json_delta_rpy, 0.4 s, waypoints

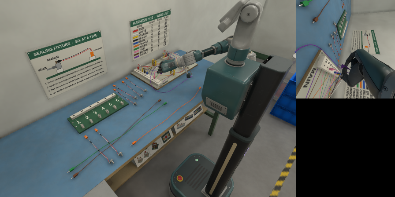R 537 -81 922, 76 -8 -65, 20 97 11, 1, tips 19 35 107, 19 55 108, 7 46 62, -10 44 56, -22 42 51. Base. Camera -186 735 1608, 55 -53 -65, -70 -72 -1

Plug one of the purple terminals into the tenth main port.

{"arm": {"position": {"x": 11.2, "y": 0.5, "z": -13.7}, "rotation": {"roll": -2.1, "pitch": -10.0, "yaw": 8.1}, "grip": 0.00, "thumb": {"thumb_x": 1.1, "thumb_y": 11.2, "thumb_z": -5.1}, "index": {"index_x": 2.0, "index_y": -11.0, "index_z": -6.9}, "ring": {"ring_x": -0.1, "ring_y": 0.1, "ring_z": 0.0}, "little": {"little_x": 0.3, "little_y": 0.0, "little_z": 0.0}}, "base": {"forward": 0.0, "left": 0.2, "turn_left": 0.0}}
